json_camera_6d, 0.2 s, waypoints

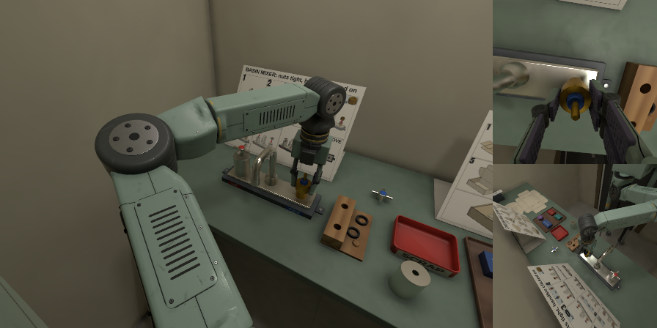R 157 51 633, 0 77 64, 91 26 -31, 39. Base. Head 31 40. Camera 524, 0 -77 -64
{"arm": {"position": [0.157, 0.051, 0.633], "rotation": [0.404, -0.585, 0.703, 0.915, 0.256, -0.312], "gripper": 0.039}, "base": [0.000, 0.000, 0.000], "head": [0.544, 0.691]}

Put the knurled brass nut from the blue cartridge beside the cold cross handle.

{"arm": {"position": [0.157, 0.050, 0.631], "rotation": [-0.073, -0.638, 0.767, 0.997, -0.048, 0.055], "gripper": 0.025}, "base": [0.000, 0.000, 0.000], "head": [0.543, 0.691]}
